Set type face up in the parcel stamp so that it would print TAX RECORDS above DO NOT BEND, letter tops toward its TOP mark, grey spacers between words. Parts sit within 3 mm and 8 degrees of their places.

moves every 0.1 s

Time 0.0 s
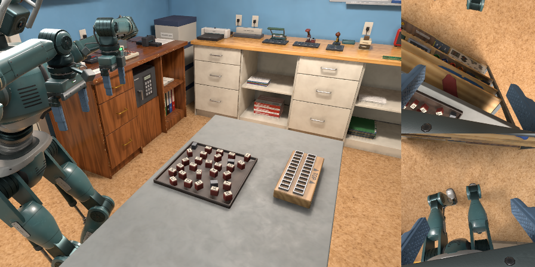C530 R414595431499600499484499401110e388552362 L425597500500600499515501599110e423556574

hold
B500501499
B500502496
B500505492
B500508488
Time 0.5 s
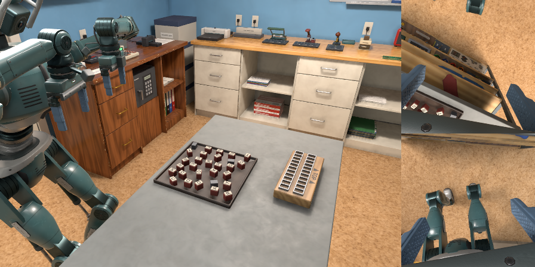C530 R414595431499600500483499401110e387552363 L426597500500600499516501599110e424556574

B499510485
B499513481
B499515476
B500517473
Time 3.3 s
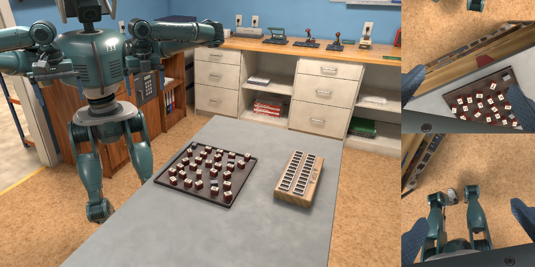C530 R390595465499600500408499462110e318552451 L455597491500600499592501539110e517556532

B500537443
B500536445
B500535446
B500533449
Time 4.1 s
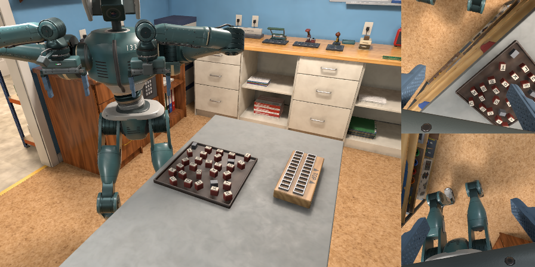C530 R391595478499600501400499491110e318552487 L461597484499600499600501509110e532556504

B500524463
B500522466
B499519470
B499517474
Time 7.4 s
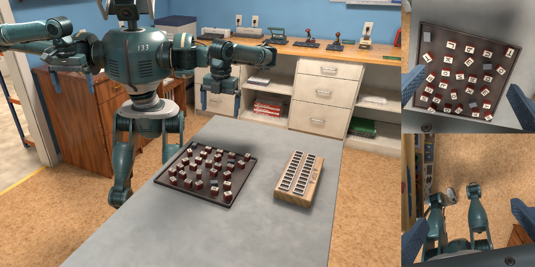C530 R393595485499600501400499509110e323552506 L521610476499600500590500457110e568577530

hold
R496501502 L498500499500501499460
R490503505 L494502496500501499460
R477507510 L483509490500503499460
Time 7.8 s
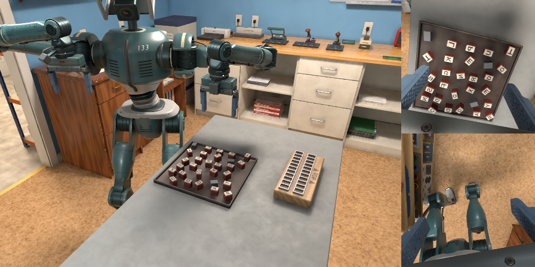C530 R390596486499600501400499508110e321553508 L519611474501600500590499456097e567577528

R465511514 L472518483500506500460
R458513516 L463530477500508500460
R456513518 L457542473500509500460
R456513519 L454550472500510501460
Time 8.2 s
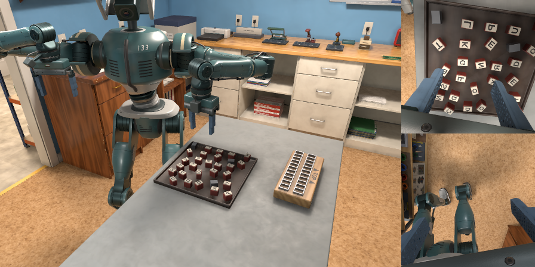C530 R373602493500600500400500509110e308562523 L503625464501600501584499445061e562581512

R455514519 L454552472500510501466
R456514518 L459547475499509500500
R460512516 L467538480499507500500
R473508512 L480524487499505501500
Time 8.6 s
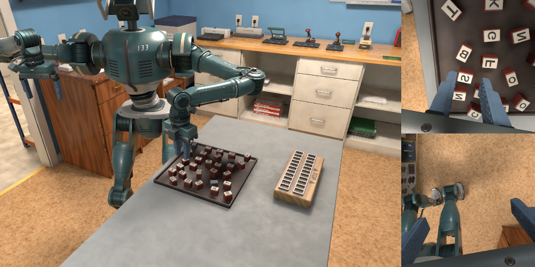C530 R355607501500600501400500509110e300572545 L487644454501600501576500435031e550590496

R485504507 L490512493
hold
R498501500
hold
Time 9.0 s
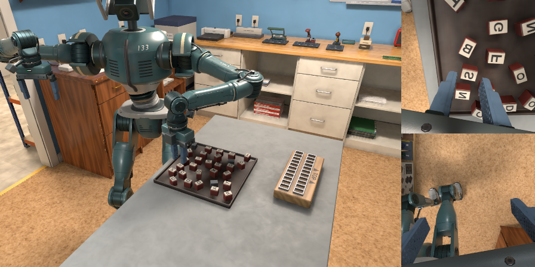C530 R352608502500600501400500508110e300574550 L486645453500600500576500435031e548591494

R500500500 L500500500
L500501499
L501505499
L501509499
L501513500
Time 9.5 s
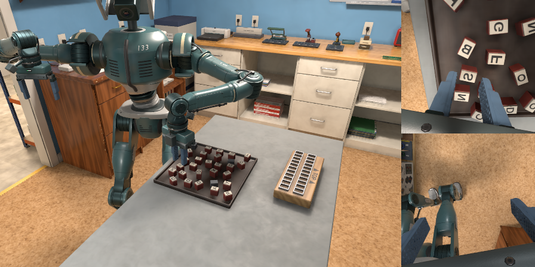C530 R352608502500600501400500509110e300574550 L486647453500600500576500435031e548592494

L500514500
L500512500
L500508500
L500504500
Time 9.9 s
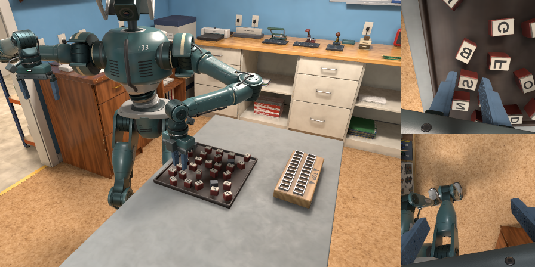C530 R352608502500600501400500509110e300574550 L486652453500600500576500435031e548594494

L500502500500500500485
hold
hold
hold
L500499500
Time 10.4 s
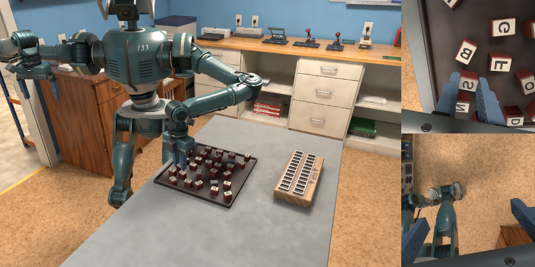C530 R352608502500600501400500509110e300574550 L486653453500600500576500434023e548594494

L500493500500500500491
L500484500
L500471500
L501463500500499500500
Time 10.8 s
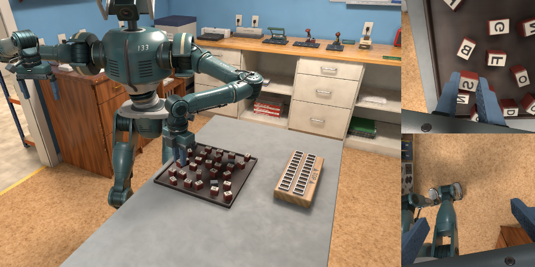C530 R352608502500600501400500509110e300574550 L486646453500600500576500435023e548592494

L506468500500495500500
L513480501500489500500
L528491502500477500500
L543497503500465499500
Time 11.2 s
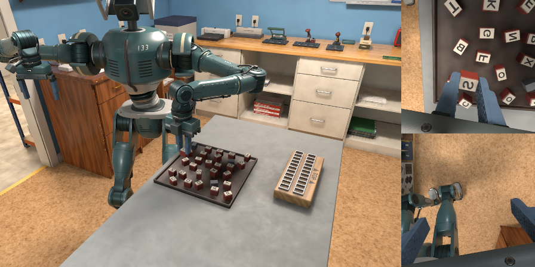C530 R352608502500600501400500508110e300574550 L492636453500600499586500449023e552588498

L554500505500456499500
L560500506500451500500
L563500506500449500500
L563500506500449499500
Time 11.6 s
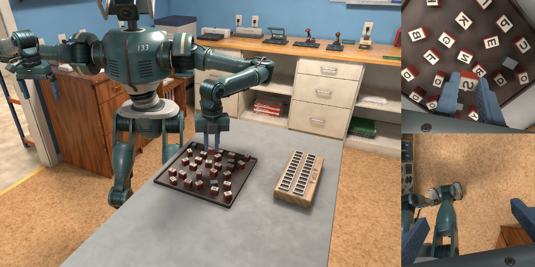C530 R352608502500600501400500508110e300574550 L517636456500600500599500517023e563585515

L563500505500448499500
L564499505500448499500
L562499505499449499500
L562500505499449498500
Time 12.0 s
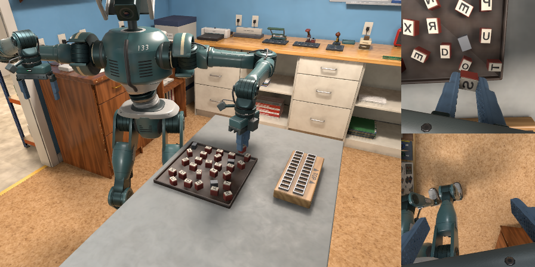C530 R352608502500600501400500509110e300574550 L543636458500600500560500580023e567581529

L563500506500448499500
L563499506500448499500
L563499505499449499500
L564500505499448498500
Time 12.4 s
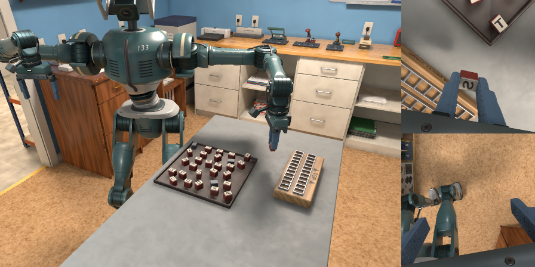C530 R352608502500600501400500509110e300574550 L571636461500600500487500599023e568578536

L562500505500449498500
L559500505500451499500
L553501505500456499500
L542502504499465499500
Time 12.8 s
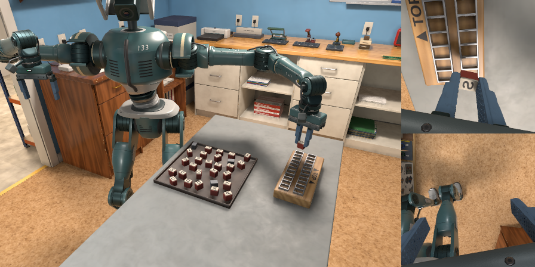C530 R353608502500600501400500508110e300574550 L596636464500600500425500566023e568579533

L527502502500477499500
L514501500500488499500
hold
hold
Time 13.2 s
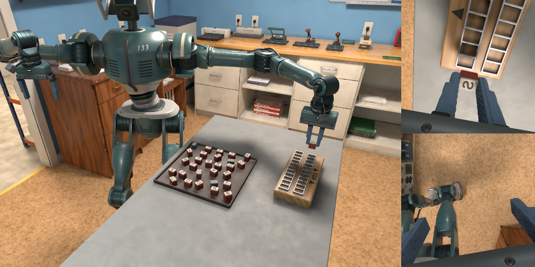C530 R352608502500600501400500509110e300574550 L604636464500600500412500547023e567581530

hold
L500501500
L500501499
L501502494
